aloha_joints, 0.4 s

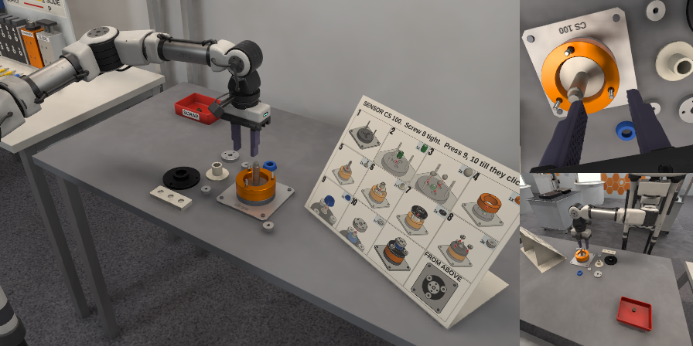R joints -3 101 88 85 -100 -93 -83, 677 -370 132, 1 0 -100, -1 100 0, 39. Torso joints 663. Base. Camera -76 -909 693, 69 46 -57, 55 -83 0
[-0.048, 1.757, 1.537, 1.482, -1.748, -1.620, -1.448, 0.36, 0.663, 0.000, 0.000, 0.000]

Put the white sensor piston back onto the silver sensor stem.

[-0.280, 1.713, 1.559, 1.677, -1.712, -1.569, -1.405, 0.36, 0.661, 0.000, 0.000, 0.000]
